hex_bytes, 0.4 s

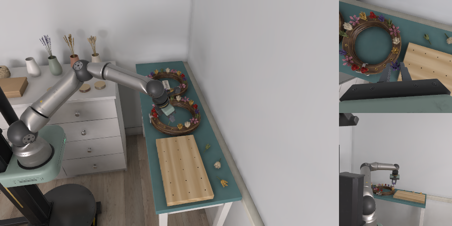R 25 782 837, 32 92 20, 53 0 -85, 25. Base. Camera 928, 2 67 74, 100 -2 0

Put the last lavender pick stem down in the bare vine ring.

87F74B8766F3B02A08CAC800800800
